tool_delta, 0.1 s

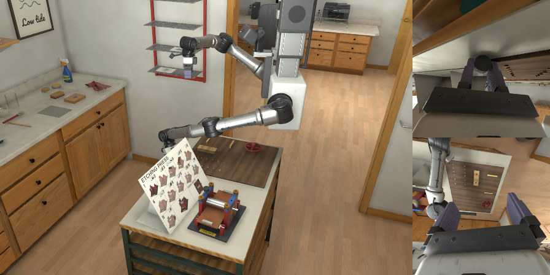R -95 696 1935, 0 100 0, 5 0 100, 94. L -163 1168 1706, 36 82 -45, 85 -9 52, 28. Base. Camera 1195, 0 50 86, 100 -1 0

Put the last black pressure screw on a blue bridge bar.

R500500500 L495501493500500500472 B500500500
